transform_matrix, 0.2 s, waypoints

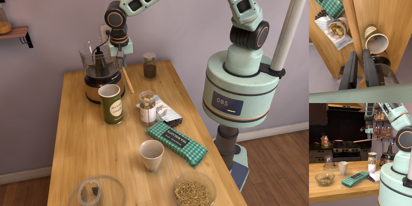R 455 -361 1308, -5 -5 -100, 80 -60 -1, 11. Camera 1099 248 1841, -64 -45 -63, -56 83 -2
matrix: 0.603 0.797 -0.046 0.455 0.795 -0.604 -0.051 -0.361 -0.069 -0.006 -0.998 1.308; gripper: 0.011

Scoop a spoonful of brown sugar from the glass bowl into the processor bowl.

matrix: 0.689 0.723 -0.052 0.430 0.722 -0.691 -0.046 -0.471 -0.069 -0.006 -0.998 1.306; gripper: 0.000
